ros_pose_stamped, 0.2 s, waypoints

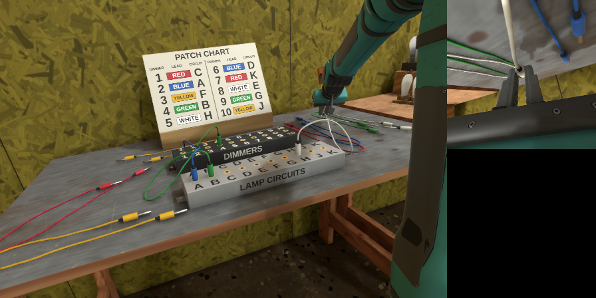R 633 -485 47, 54 -42 -74, 61 79 0, 12. Camera 4 355 312, 81 -46 -36, -53 -84 -11
pose: {position: {x: 0.6331, y: -0.4847, z: 0.0465}, orientation: {x: 0.302, y: 0.881, z: -0.117, w: 0.344}}
gripper: {position: 0.0117}

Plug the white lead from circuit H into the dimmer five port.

pose: {position: {x: 0.6265, y: -0.4720, z: 0.1222}, orientation: {x: 0.320, y: 0.905, z: -0.092, w: 0.264}}
gripper: {position: 0.0002}
